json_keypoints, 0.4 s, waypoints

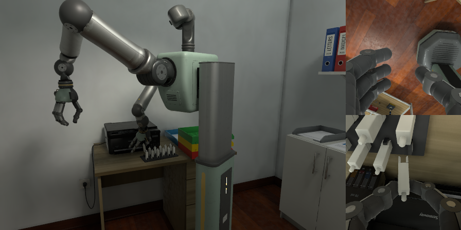R 468 -64 93, 38 -37 -85, 42 89 -20, 6, tips 0 -12 143, 23 94 137, 0 12 146, -23 92 138. L 376 468 371, -1 0 -100, 0 -100 0, 31, tips 0 25 145, 23 -23 146, 0 -24 147, -23 -23 146. Base. Camera -594 919 582, 62 -76 -19, -78 -63 -1
{"right": {"points": [421.9, -19.9, 194.3, 462.3, -75.8, 95.2, 473.3, -52.3, 90.0], "thumb": [0.0, -12.4, 143.1], "index": [23.0, 93.6, 136.7], "middle": [0.0, 11.8, 146.2], "ring": [-23.0, 92.1, 137.8]}, "left": {"points": [377.3, 467.9, 490.6, 376.5, 442.5, 370.7, 376.4, 493.1, 370.6], "thumb": [0.0, 24.6, 145.0], "index": [23.0, -23.4, 146.4], "middle": [0.0, -23.6, 146.8], "ring": [-23.0, -23.2, 146.4]}, "base": [0.0, 0.0, 0.000]}

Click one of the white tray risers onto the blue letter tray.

{"right": {"points": [438.5, -57.3, 283.4, 480.1, -110.1, 183.5, 488.6, -92.4, 179.7], "thumb": [0.0, 17.7, 124.9], "index": [23.0, 82.1, 143.2], "middle": [0.0, -35.3, 109.1], "ring": [-23.0, 84.5, 142.5]}, "left": {"points": [376.9, 467.6, 490.5, 376.1, 442.4, 370.5, 376.1, 492.8, 370.5], "thumb": [0.0, 25.1, 144.6], "index": [23.0, -23.1, 146.4], "middle": [0.0, -24.0, 146.7], "ring": [-23.0, -22.9, 146.3]}}
